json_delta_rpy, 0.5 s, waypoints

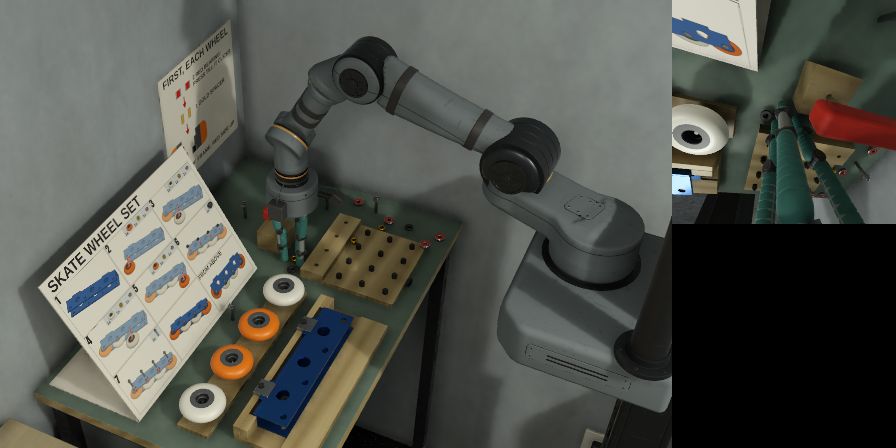R 632 -75 20, -1 0 -100, 87 -50 0, 25. Base. Camera -27 1135 1304, 32 -68 -66, -90 -43 1

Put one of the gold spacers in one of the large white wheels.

{"arm": {"position": {"x": 0.0, "y": 0.0, "z": -2.0}, "rotation": {"roll": 0.0, "pitch": -0.1, "yaw": 0.0}, "grip": 0.00}, "base": {"forward": 0.0, "left": 0.1, "turn_left": 0.0}}
